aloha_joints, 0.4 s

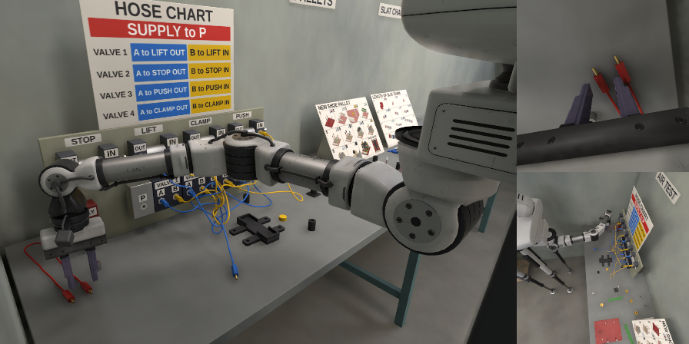R joints -2 90 -96 63 -82 86 -109, 765 357 32, -10 2 -99, 12 99 1, 33. Torso joints 610. Base. Camera 100 467 504, 69 -63 -36, -67 -74 2
[-0.028, 1.566, -1.669, 1.091, -1.430, 1.507, -1.908, 0.30, 0.610, 0.000, 0.000, 0.000]

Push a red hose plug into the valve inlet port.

[-0.029, 1.544, -1.682, 1.092, -1.444, 1.485, -1.906, 0.30, 0.610, 0.000, 0.000, 0.000]
